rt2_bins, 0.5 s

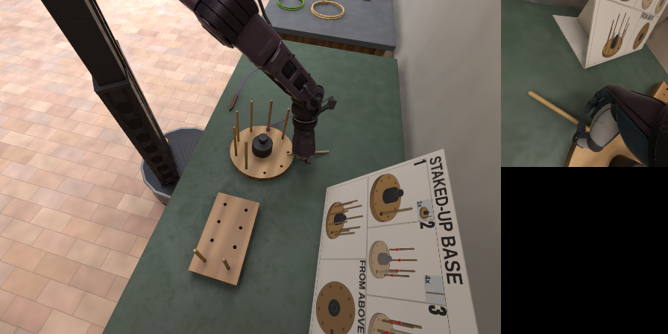R 361 -554 37, 13 29 -95, -28 -90 -32, 10, tips 14 24 90, 14 56 92, 6 37 62, -9 34 56, -18 33 50. Base. Camera 34 -858 628, 22 46 -86, 91 -42 1

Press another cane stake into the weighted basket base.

0 129 132 115 128 128 128 222 128 128 128 128 128 128 128 128 128 128 128 128 128 128 128 128 128 128
